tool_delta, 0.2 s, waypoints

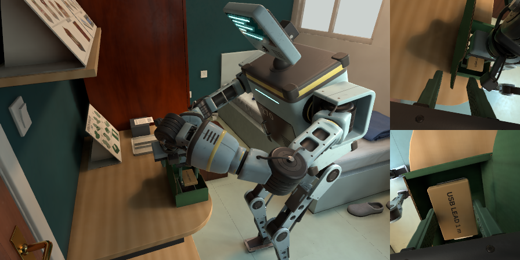R -48 666 793, -3 100 -1, -96 -3 -28, 55. L -99 502 679, -11 87 48, 96 -3 28, 40. Base. Camera 1517, -1 49 87, 100 3 0

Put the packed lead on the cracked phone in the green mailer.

R500500510500501500490 L500500501 B500500500
